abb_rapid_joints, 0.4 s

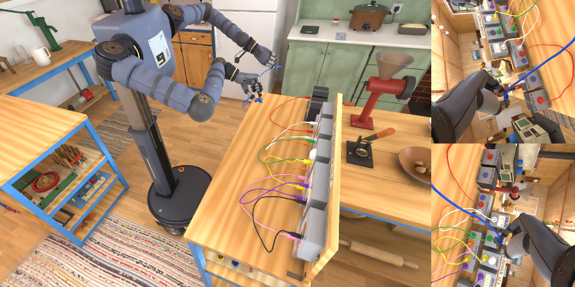R joints 65 6 -91 104 1 -100 26, 529 35 1139, 58 -58 -57, 72 70 2, 2, tips 14 34 124, 16 57 126, 7 45 64, -10 43 56, -22 42 51. L joints 50 79 -71 115 18 -21 -3, 569 357 1138, 74 36 -57, -44 90 -1, 1, tips 15 -36 124, 16 -59 126, 6 -45 64, -10 -43 56, -22 -42 51. Torso joints 895. Base. Camera 624 -806 1691, -25 67 -70, 96 29 -7
T_ROB_R: MoveAbsJ [65.3,6.1,-91.4,104.0,1.5,-100.5,26.3], vmax, fine, tool0;
T_ROB_R: g_MoveTo 1.8;
T_ROB_R: Set_thumb [14.3,33.9,124.3];
T_ROB_R: Set_index [16.3,56.8,125.9];
T_ROB_R: Set_middle [6.7,44.6,63.7];
T_ROB_R: Set_ring [-10.1,42.9,56.3];
T_ROB_R: Set_little [-21.8,41.6,51.0];
T_ROB_L: MoveAbsJ [49.5,79.3,-70.9,114.8,17.6,-21.3,-2.8], vmax, fine, tool0;
T_ROB_L: g_MoveTo 1.3;
T_ROB_L: Set_thumb [14.7,-35.7,124.2];
T_ROB_L: Set_index [16.1,-59.0,125.8];
T_ROB_L: Set_middle [6.4,-45.0,63.6];
T_ROB_L: Set_ring [-9.9,-43.0,56.0];
T_ROB_L: Set_little [-21.5,-41.7,51.3];
Set_torso [895.2];
Set_base [0.0,0.0,0.0];

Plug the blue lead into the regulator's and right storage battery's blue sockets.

T_ROB_R: MoveAbsJ [65.3,6.0,-91.3,102.9,1.7,-99.6,26.2], vmax, fine, tool0;
T_ROB_R: g_MoveTo 0.0;
T_ROB_R: Set_thumb [15.5,42.9,121.7];
T_ROB_R: Set_index [17.6,47.9,122.9];
T_ROB_R: Set_middle [6.7,44.6,63.8];
T_ROB_R: Set_ring [-10.1,43.3,55.8];
T_ROB_R: Set_little [-21.4,41.6,50.9];
T_ROB_L: MoveAbsJ [50.1,78.5,-71.4,113.6,18.7,-21.1,-3.9], vmax, fine, tool0;
T_ROB_L: g_MoveTo 0.4;
T_ROB_L: Set_thumb [15.7,-43.2,122.1];
T_ROB_L: Set_index [17.1,-51.5,123.6];
T_ROB_L: Set_middle [6.4,-45.1,63.8];
T_ROB_L: Set_ring [-10.0,-43.2,55.8];
T_ROB_L: Set_little [-20.9,-41.6,51.0];
Set_base [9.0,0.0,0.5];
